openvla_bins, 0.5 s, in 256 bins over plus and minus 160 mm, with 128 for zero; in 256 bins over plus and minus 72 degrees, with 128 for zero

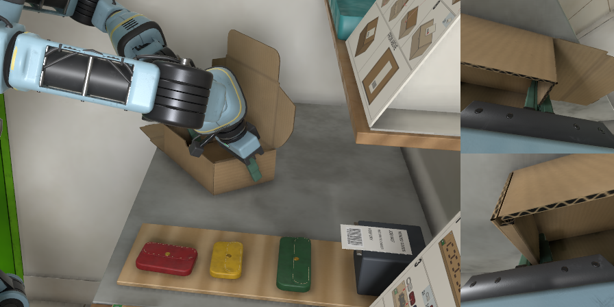R 51 43 1454, 37 71 61, -52 -38 76, 9. L -86 -40 1620, 32 74 59, -52 -39 76, 3. Base. Camera 694, 4 -90 -43

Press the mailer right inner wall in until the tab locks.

103 128 119 127 139 134 0 123 125 130 127 139 134 0 128 128 128
